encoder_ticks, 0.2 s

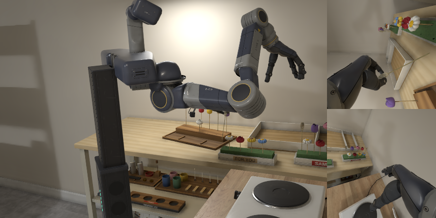R joints 55 96 -41 94 73 -109 34, 486 -293 495, 1 1 -100, 100 -8 1, 96, tips 15 -12 123, 21 106 124, 4 106 125, -13 107 122, -28 104 102. L joints 77 85 -117 101 -23 -14 55, 566 337 203, 69 33 -64, -59 78 -23, 3, tips 15 -35 124, 15 -62 125, 7 -45 63, -10 -42 56, -22 -41 51. Torso joints 706. Base. Camera -286 -1393 743, 27 93 -25, 95 -30 -7
2673,3138,1582,3113,2873,802,2439,96,15,-12,123,21,106,124,4,106,125,-13,107,122,-28,104,102,2929,3013,714,3196,1791,1890,2674,3,15,-35,124,15,-62,125,7,-45,63,-10,-42,56,-22,-41,51,706,0,0,2048

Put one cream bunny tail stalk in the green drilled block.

2672,3138,1582,3112,2873,803,2439,96,15,-12,123,21,106,124,4,106,125,-13,107,122,-28,104,102,2880,2990,681,3305,1786,1625,2607,0,16,-46,120,17,-52,122,7,-44,64,-10,-42,56,-21,-40,52,706,0,0,2048
